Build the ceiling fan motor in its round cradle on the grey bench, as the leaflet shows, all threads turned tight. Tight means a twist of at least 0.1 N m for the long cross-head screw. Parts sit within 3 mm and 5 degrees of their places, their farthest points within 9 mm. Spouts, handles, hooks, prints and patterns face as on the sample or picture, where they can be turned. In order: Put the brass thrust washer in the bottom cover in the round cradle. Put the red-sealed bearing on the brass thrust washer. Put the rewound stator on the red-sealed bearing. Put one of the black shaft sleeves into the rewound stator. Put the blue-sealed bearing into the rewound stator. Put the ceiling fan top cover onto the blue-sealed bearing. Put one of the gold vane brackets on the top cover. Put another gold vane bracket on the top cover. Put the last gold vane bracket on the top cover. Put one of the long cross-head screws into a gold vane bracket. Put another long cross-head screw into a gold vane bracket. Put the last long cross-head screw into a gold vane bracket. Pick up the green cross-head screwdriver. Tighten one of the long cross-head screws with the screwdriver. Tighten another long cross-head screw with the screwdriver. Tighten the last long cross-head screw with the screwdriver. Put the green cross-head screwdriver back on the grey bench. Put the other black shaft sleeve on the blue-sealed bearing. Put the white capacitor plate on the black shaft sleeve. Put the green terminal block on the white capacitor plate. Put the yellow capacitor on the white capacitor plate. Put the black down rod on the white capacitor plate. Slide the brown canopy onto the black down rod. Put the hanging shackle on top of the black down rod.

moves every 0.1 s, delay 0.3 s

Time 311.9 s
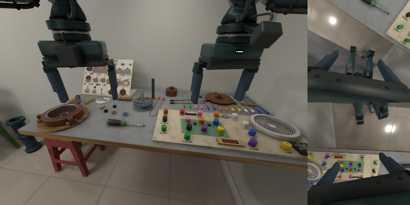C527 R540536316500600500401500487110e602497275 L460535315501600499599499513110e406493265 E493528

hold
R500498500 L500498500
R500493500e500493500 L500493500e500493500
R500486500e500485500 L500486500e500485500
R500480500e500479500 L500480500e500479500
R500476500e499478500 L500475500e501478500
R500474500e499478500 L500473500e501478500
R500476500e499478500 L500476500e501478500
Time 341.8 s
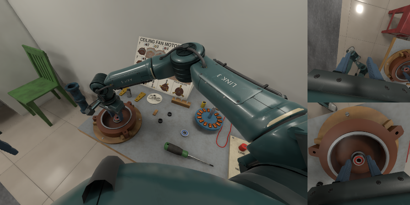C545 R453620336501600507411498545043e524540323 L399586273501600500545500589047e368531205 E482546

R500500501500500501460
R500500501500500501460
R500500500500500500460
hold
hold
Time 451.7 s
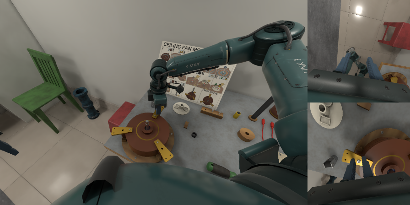C545 R504610338499600499514499401019e574529325 L399587273501600500545500589047e368531205 E482546

R500491500500497500500
R500495500500479500500
R500498500500460500500
R500500500500450501500
R500500500500447501500
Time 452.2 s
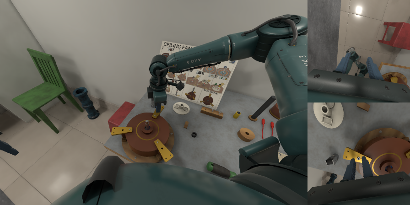C545 R504606338499600499515499401019e575526325 L399586273501600500545500589047e368531205 E482546

R500500500500447500500e501500500
R500500500500447500500
R500500500500448501500
R500500500500448501500
R500500500500447501500
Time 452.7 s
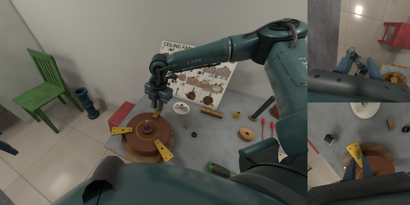C545 R504605338499600499584500446019e575528325 L399586273501600500545500589047e368531205 E482546

R500500500500447501500e501501500
R500500500501447500500
R500500500501447500500
R500500500500447501500
R500500501500448501500e500501500
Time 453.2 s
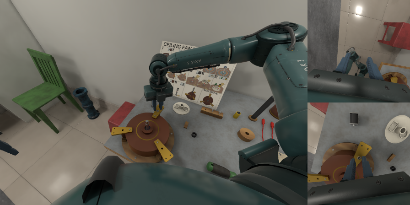C545 R504605338499600499589502546019e576529325 L399587273501600500545500589047e368531205 E482546

R500500500500448501500
R500500500500447500500
R500501500500447500500
R501500500500450501503
R510497501500464500500
